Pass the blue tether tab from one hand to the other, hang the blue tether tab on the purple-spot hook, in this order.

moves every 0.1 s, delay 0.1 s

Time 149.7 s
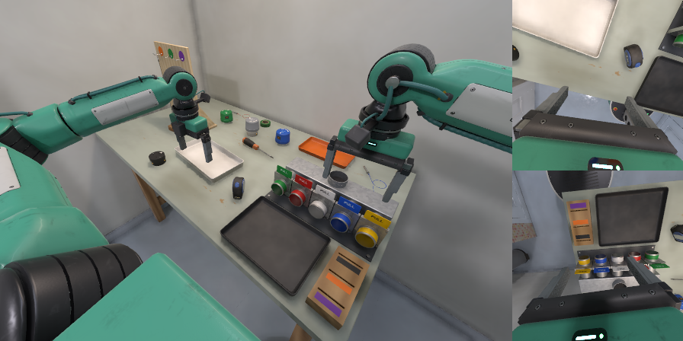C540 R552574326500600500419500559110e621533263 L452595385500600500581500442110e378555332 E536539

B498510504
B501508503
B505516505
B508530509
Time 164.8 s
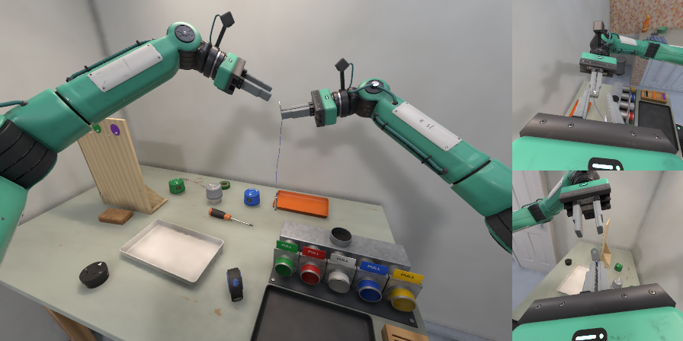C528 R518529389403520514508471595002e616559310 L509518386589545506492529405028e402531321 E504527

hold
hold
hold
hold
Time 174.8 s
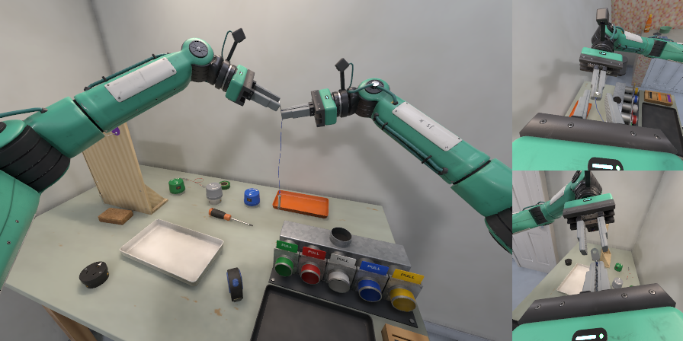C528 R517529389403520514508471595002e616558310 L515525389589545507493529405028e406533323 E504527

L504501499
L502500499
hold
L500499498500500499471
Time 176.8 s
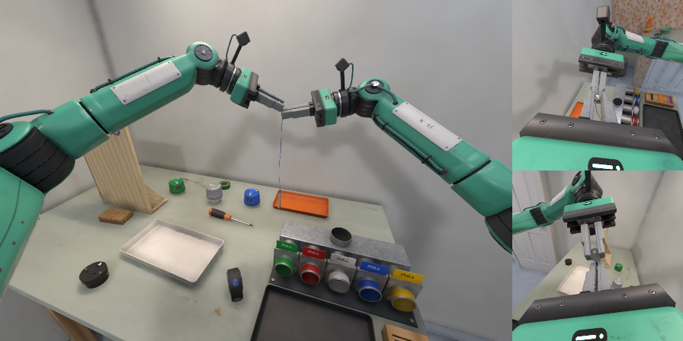C528 R518529389403520514508471595002e616558310 L517526389590544507493529405013e407534323 E504527

hold
hold
hold
hold
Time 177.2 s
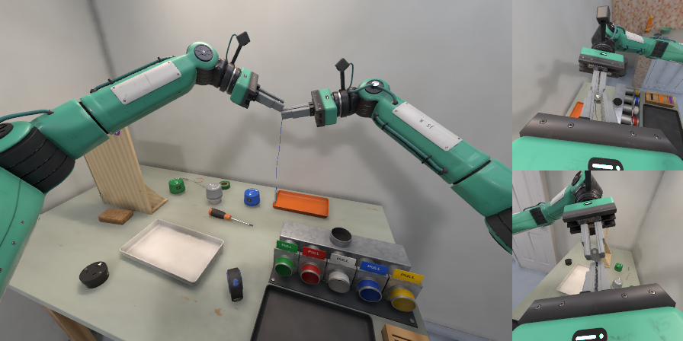C528 R518529389403520514508471595002e616558310 L517526389590544507493529405013e407534323 E504527

hold
hold
hold
hold
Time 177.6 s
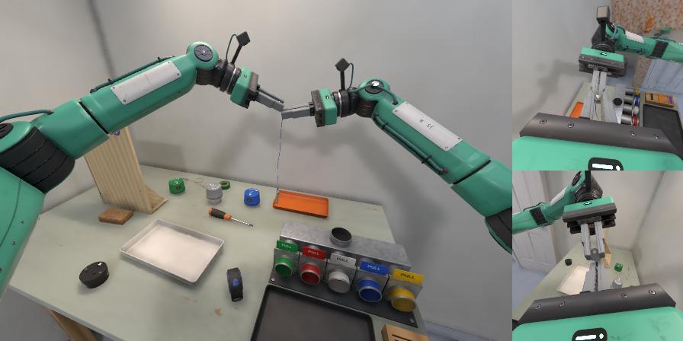C528 R518529389403520514508471595002e616558310 L517526389590544507493529405013e407534323 E504527

hold
hold
hold
hold
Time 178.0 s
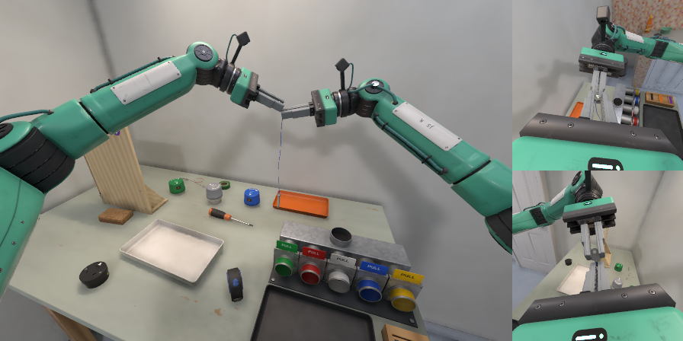C528 R518529389403520514508471595002e616558310 L517526389590544507493529405013e407534323 E504527

hold
hold
hold
hold
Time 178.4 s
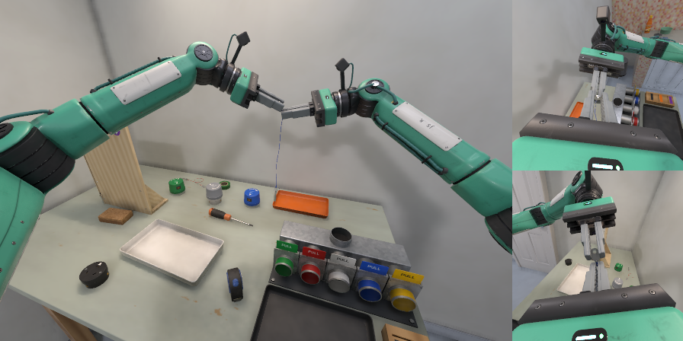C528 R518529389403520514508471595002e616558310 L517526389590544507493529405013e407534323 E504527

hold
hold
hold
hold
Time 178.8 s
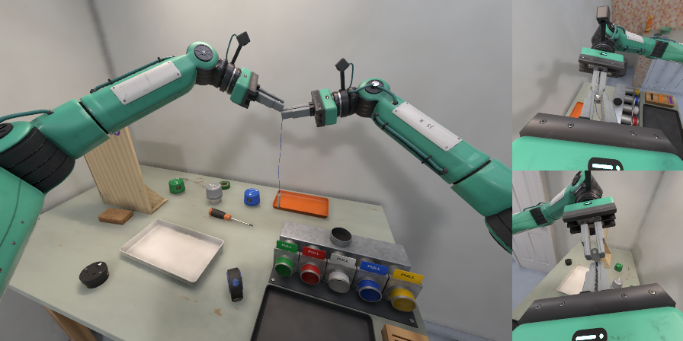C528 R518529389403520514508471595002e616558310 L517526389590544507493529405013e407534323 E504527

hold
hold
hold
hold
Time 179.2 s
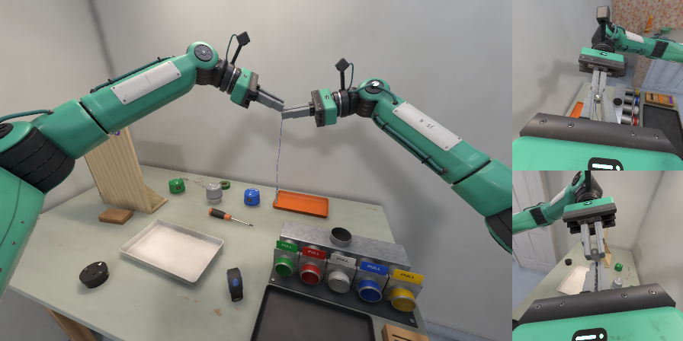C528 R518529389403520514508471595002e616558310 L517526389590544507493529405013e407534323 E504527

hold
hold
hold
hold
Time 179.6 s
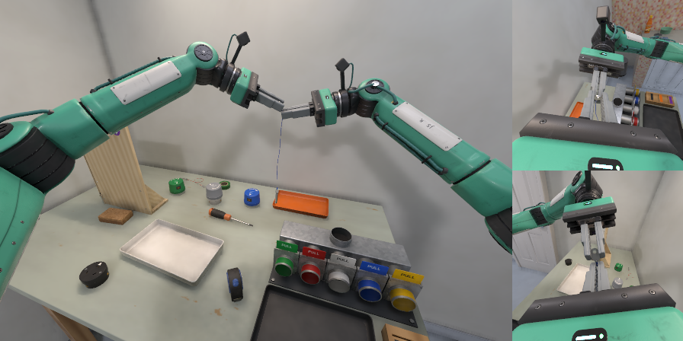C528 R518529389403520514508471595002e616558310 L517526389590544507493529405013e407534323 E504527

hold
hold
hold
hold
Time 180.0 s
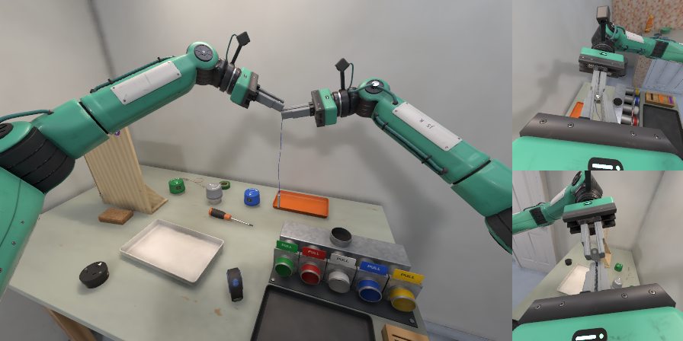C528 R518529389403520514508471595002e616558310 L517526389590544507493529405013e407534323 E504527

hold
hold
hold
hold
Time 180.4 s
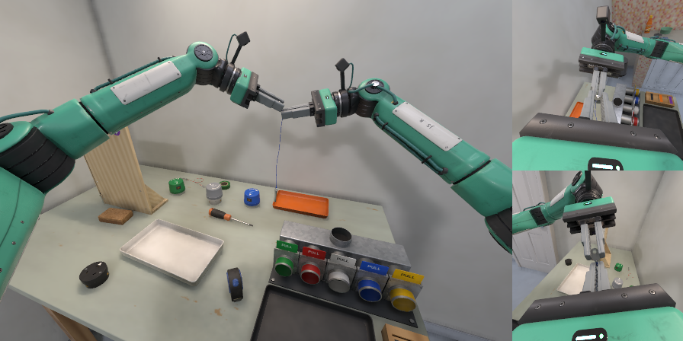C528 R518529389403520514508471595002e616558310 L517526389590544507493529405013e407534323 E504527

hold
hold
hold
hold
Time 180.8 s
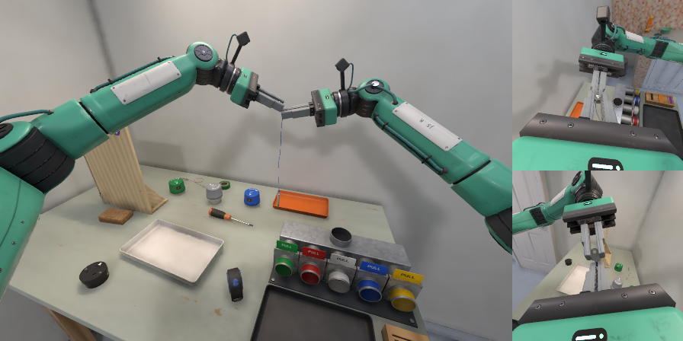C528 R518529389403520514508471595002e616558310 L517526389590544507493529405013e407534323 E504527

hold
R500499499500500500527
hold
hold
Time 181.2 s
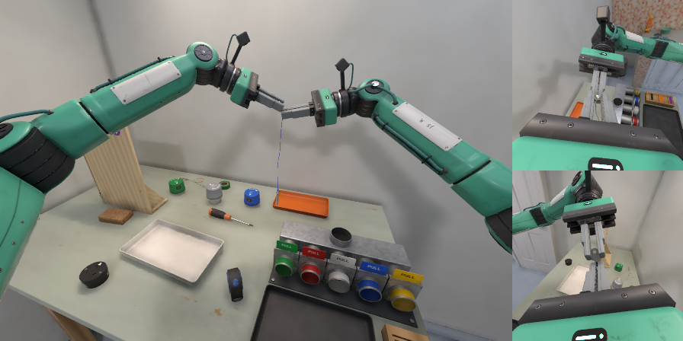C528 R518529389403520514508471595002e616558310 L517526389590544507493529405013e407534323 E504527

hold
hold
hold
L499499499
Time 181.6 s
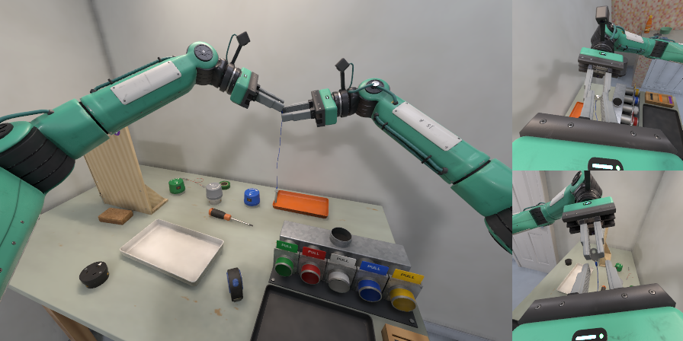C528 R518529389403520514508471595029e616558310 L517526389590544507493529405013e407534323 E504527

hold
L498499499
R501499498 L496499499500500501500
R502498498 L493500499499499502500
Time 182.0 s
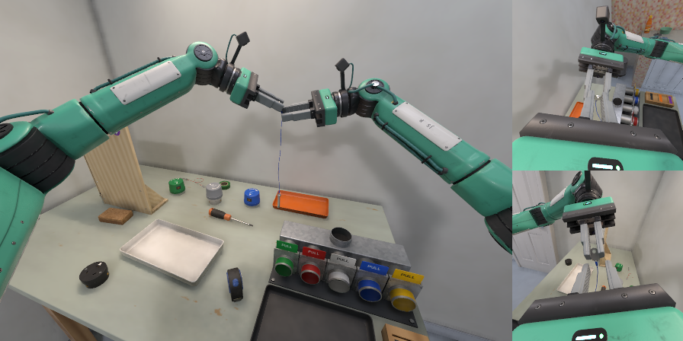C528 R518529389403520514508471595029e616559310 L517526389590544507493529404013e406534323 E504527

R504498498 L488500500497497503500
R505497497 L482501501496496503500
R506498497 L477502501495495504500e491495495
R506498497 L472503502494494505500e489493493
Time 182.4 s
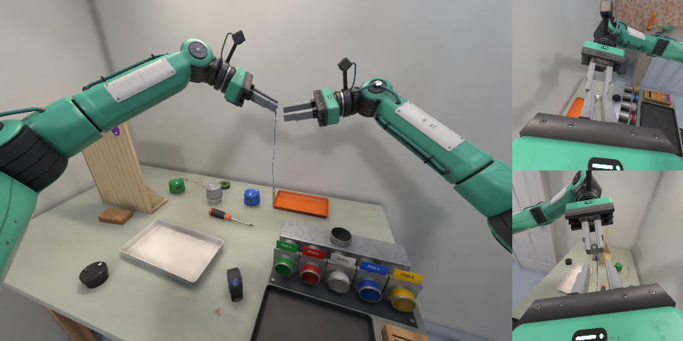C528 R519528389403520514508471595029e617559309 L512526389588547508495525403013e404533322 E504527

R507498498 L467503502493493506500e488492492
R508497498 L461504503492492508500e487493491
R507497498 L457504503491490509500e486492490
R507497497 L453505504490489509500e486492489
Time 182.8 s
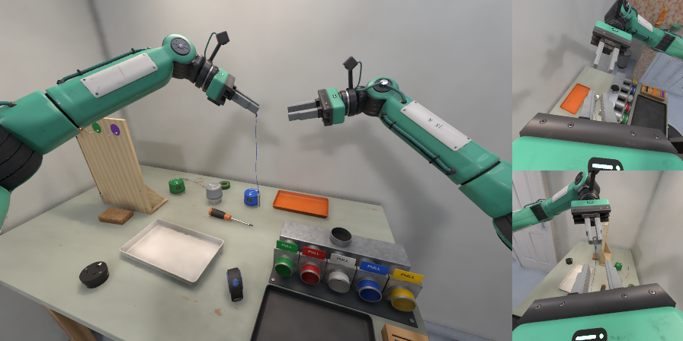C528 R522528388403520514508471595029e618559308 L498528391582556511503515401013e397529318 E504527

R507498497 L449506504490488509500e485492488
R507498498 L448506505491487509500e486492488
R507498498 L448505504491486509500e487492488
R507498497 L448505503491486509500e489493489
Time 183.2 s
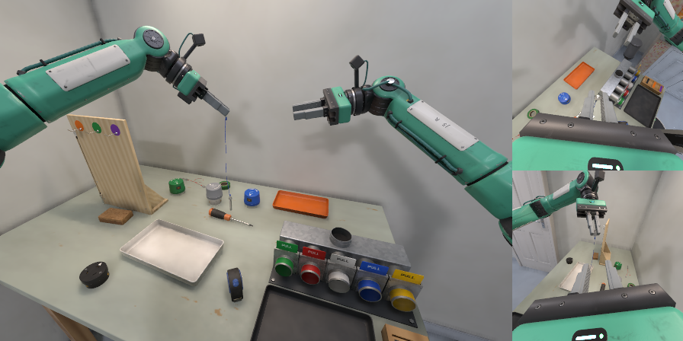C528 R526527388403520514508471595029e620559307 L477531393572568516520502402013e390526312 E504527

R508497497 L448505503492486509500e490493489
R507497498 L448505503492485509500
R506498498 L448505502493484509500
R504499498 L448505501494484509500e491495490
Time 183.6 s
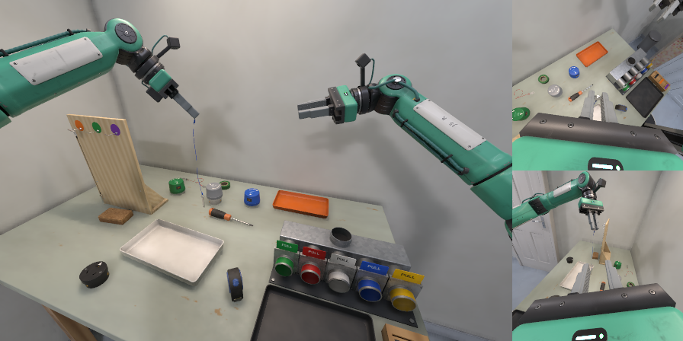C528 R529527387403520514508471595029e621558306 L455534395558579520540494409013e383523306 E504527

L449505501494484508500e491494489
R501499498 L449504501495484508500e492495490
L449504500496483508500e492497490
L449505499496483508500e492498490
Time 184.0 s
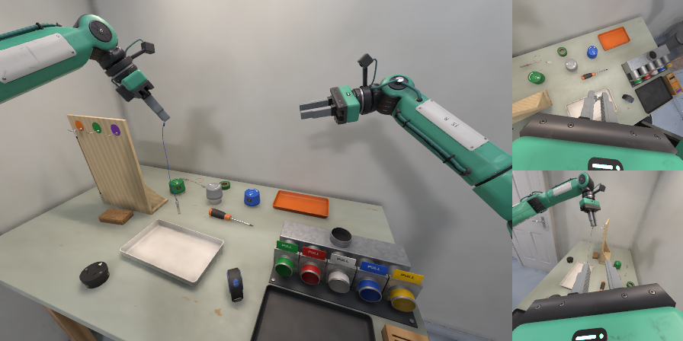C528 R530527387403520514508471595029e622559306 L433536396543587525562492422013e378521300 E504527

L449504499497483507500e492498491
L450504501498483507500e493499492
L453505503499483507500e496500495
L458506505499485506500e499500499
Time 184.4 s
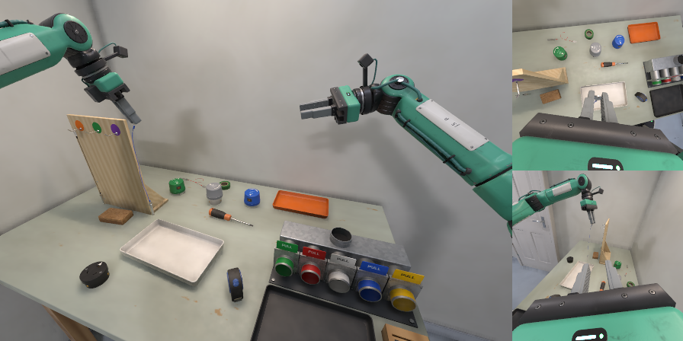C528 R530527387403520514508471595029e622559306 L409539397525592530582497442013e373520294 E504527

L463507508499487505500e502501502
L468506510500488505500
L472506510500490504500
L478505510501492503500
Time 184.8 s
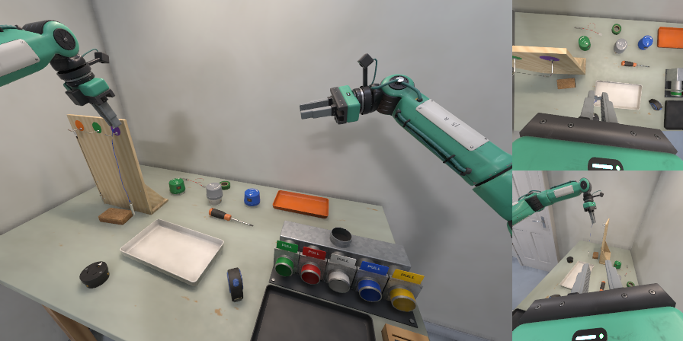C528 R530527387403520514508471595029e622559306 L395542400513594532590502457013e373520295 E504527

L483505510501493503500
L488505510501495502500
L493504509500497501500
L497503508
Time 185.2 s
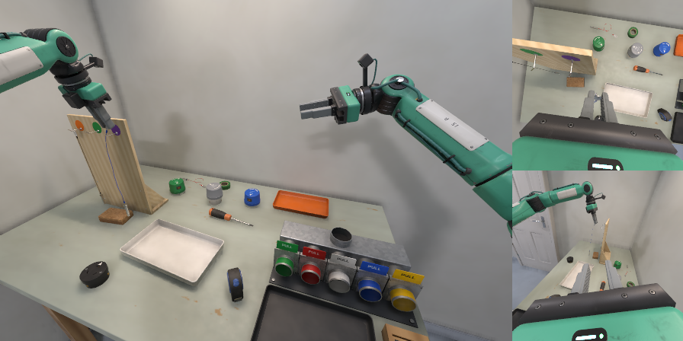C528 R530527387403520514508471595029e622559306 L386545405506594534594506467013e375522298 E504527

L500501506
L501500503
hold
hold
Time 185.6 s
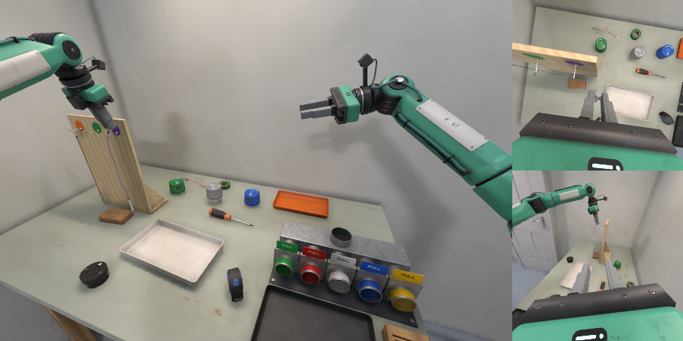C528 R530527387403520514508471595029e622559306 L386546408506594534595506468013e377522300 E504527

hold
hold
hold
hold
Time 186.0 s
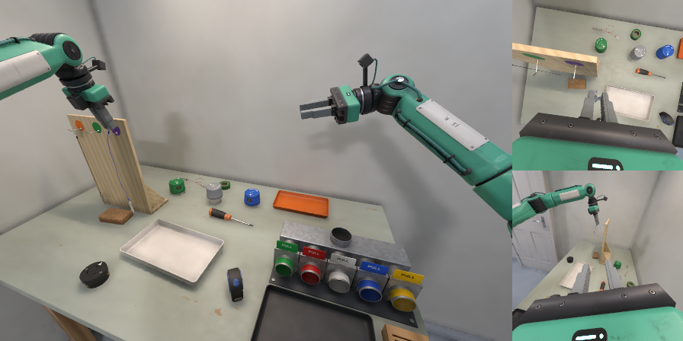C528 R530527387403520514508471595029e622559306 L386546408506594534594506468013e377522300 E504527

L501498498
hold
hold
hold
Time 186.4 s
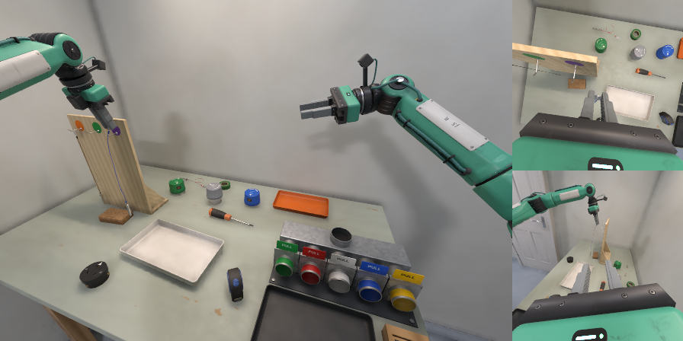C528 R530527387403520514508471595029e622559306 L386546408506594534594506468013e377522300 E504527

hold
hold
hold
hold
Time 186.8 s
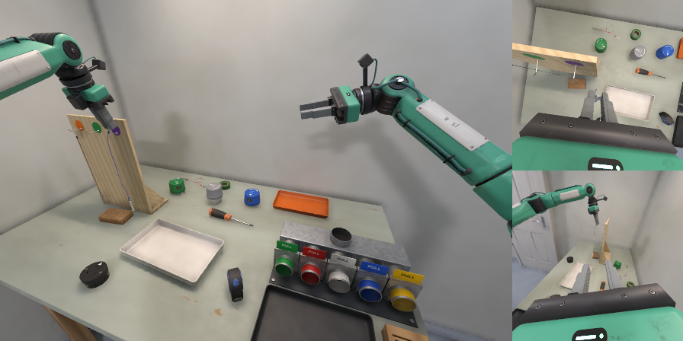C528 R530527387403520514508471595029e622559306 L386546408506594534594506468013e377522300 E504527

hold
hold
hold
hold
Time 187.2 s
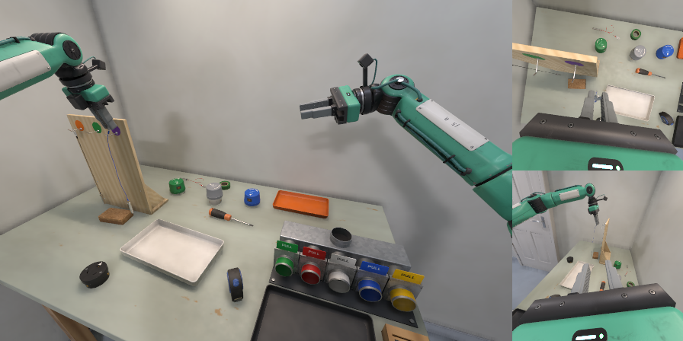C528 R530527387403520514508471595029e622559306 L386546408506594534594506468013e377522300 E504527

hold
L499500500
L496501501
L492503503
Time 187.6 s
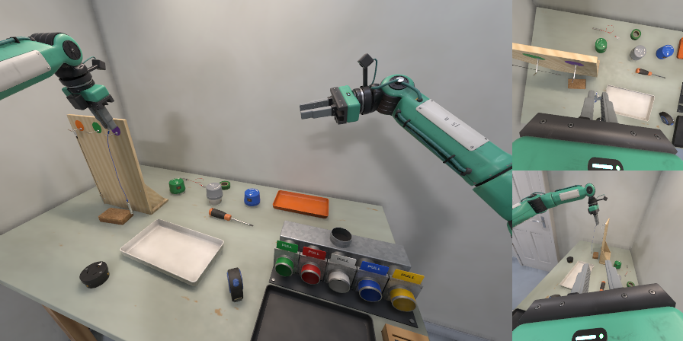C528 R530527387403520514508471595029e622559306 L385547408506594534595506468013e377522300 E504527

L488505505501500500500
L482507508e508504509
L479509509
L481509509501499501500
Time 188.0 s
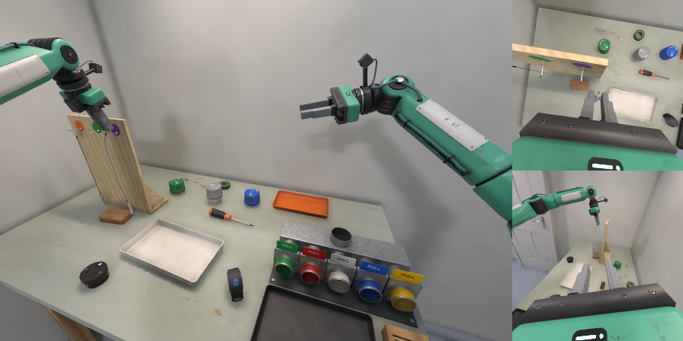C528 R530527387403520514508471595029e622559306 L379550411506594534594506468013e379524303 E504527

L485510508
L490508506
L494507503
L498504501
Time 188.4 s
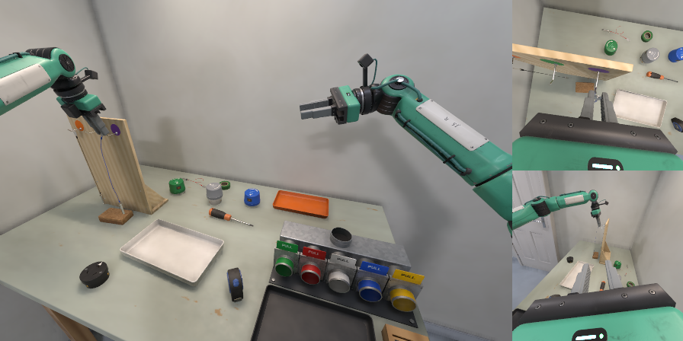C528 R530527387403520514508471595029e622559306 L372554415505594535595506469013e381527306 E504527

L500502500
L501500499
R501499499
hold
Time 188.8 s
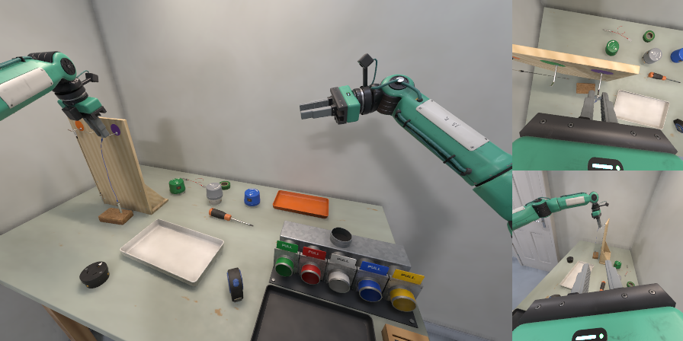C528 R530527387403520514508471595029e622559306 L372556416505594535595506469013e381527306 E504527

hold
hold
hold
hold
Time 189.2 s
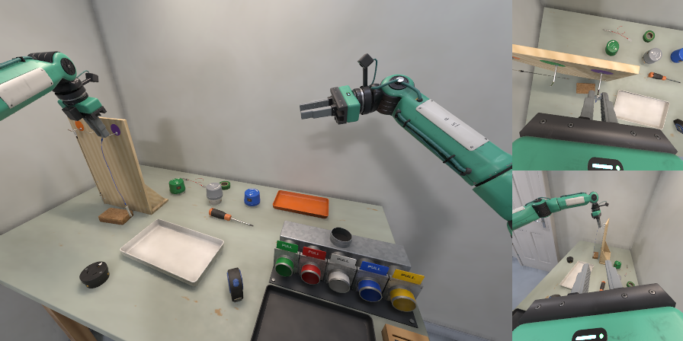C528 R530527387403520514508471595029e622559306 L372556416505594535595507469013e381527306 E504527

hold
hold
hold
hold
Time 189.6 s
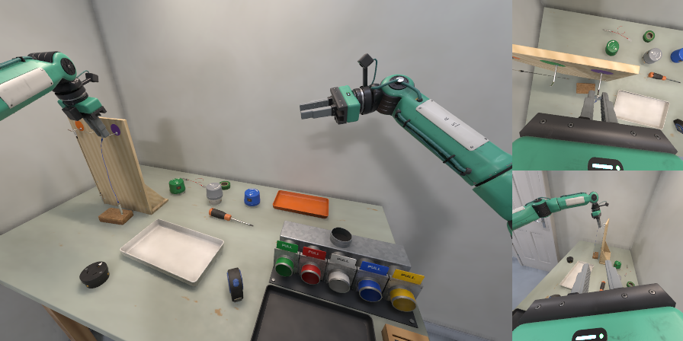C528 R530527387403520514508471595029e622559306 L372556416505594535595507469013e381527306 E504527

hold
hold
hold
hold
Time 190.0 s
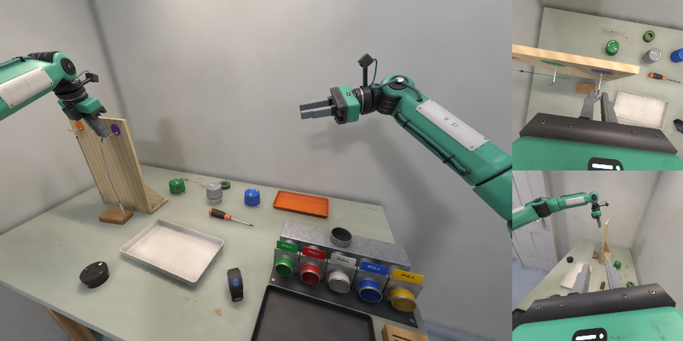C528 R530527387403520514508471595029e622559306 L372556416505594535595507469013e381527306 E504527

hold
hold
hold
hold
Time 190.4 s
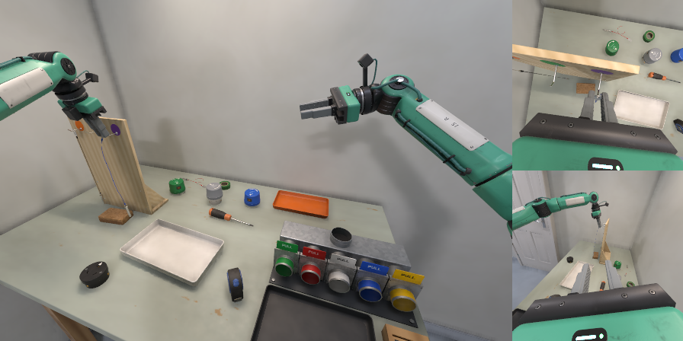C528 R530527387403520514508471595029e622559306 L372556416505594535595507469013e381527306 E504527

hold
hold
hold
hold
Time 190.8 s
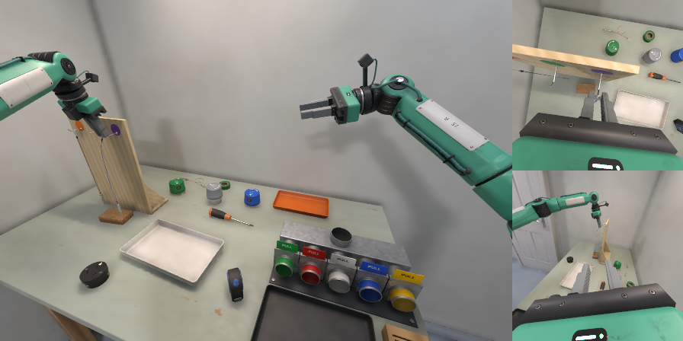C528 R530527387403520514508471595029e622559306 L372556416505594535595507469013e381527306 E504527

L501500498
L501501499
L501502500
L502503502
